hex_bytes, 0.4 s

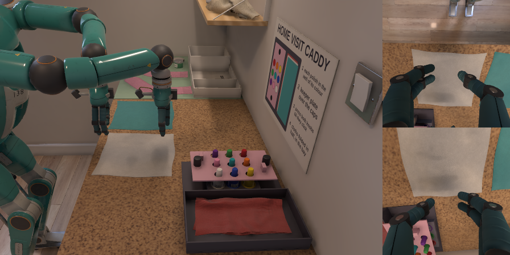R -77 518 856, 1 100 2, -2 -2 100, 44, tips 0 -31 146, 12 30 147, -12 30 147. L -269 520 853, 1 100 -2, -2 2 100, 44, tips 0 31 145, 12 -30 147, -12 -30 147. Base. Camera 1411, 1 52 85, 100 -3 0

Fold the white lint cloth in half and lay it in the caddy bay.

7AC827A4E800800800A5F8008008008008008008008008007DD84AA447FE80281DA75800800800800800800800800800800800800
